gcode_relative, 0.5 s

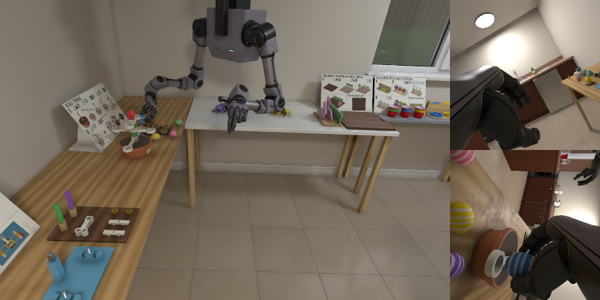R 488 -219 144, 81 7 -58, -8 100 0, 37, tips 15 20 124, 23 73 125, 5 72 125, -12 42 56, -28 39 51. L 452 422 295, 55 33 -77, -52 -59 -62, 41, tips 15 -19 124, 23 -75 126, 5 -74 125, -11 -40 66, -27 -38 59. Base. Camera 1168 1082 733, -63 -61 -48, -71 71 4

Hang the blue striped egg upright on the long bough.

T1 G91 G1 X13.1 Y0.9 Z-14.9 A0.2 B-0.9 C0.0 S22.0
